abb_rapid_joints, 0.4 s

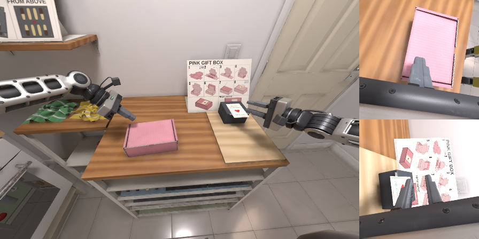R joints 78 96 -104 112 44 12 -51, 475 -376 173, 88 41 -24, 24 5 97, 25. L joints 94 38 -105 74 132 -60 -69, 537 118 134, -1 -62 -79, -100 1 0, 0. Torso joints 449. Base. Head -10 42. Camera 122 -14 469, 73 -13 -67, -17 -98 0
T_ROB_R: MoveAbsJ [78.5,96.5,-103.6,112.0,43.6,12.3,-51.5], vmax, fine, tool0;
T_ROB_R: g_MoveTo 25.1;
T_ROB_L: MoveAbsJ [93.6,38.3,-105.1,74.0,132.5,-60.3,-69.0], vmax, fine, tool0;
T_ROB_L: g_MoveTo 0.0;
Set_torso [449.5];
Set_base [0.0,0.0,0.0];
Set_head [-9.9,42.0];

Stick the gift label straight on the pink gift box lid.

T_ROB_R: MoveAbsJ [77.2,96.3,-103.7,108.9,42.1,17.5,-50.6], vmax, fine, tool0;
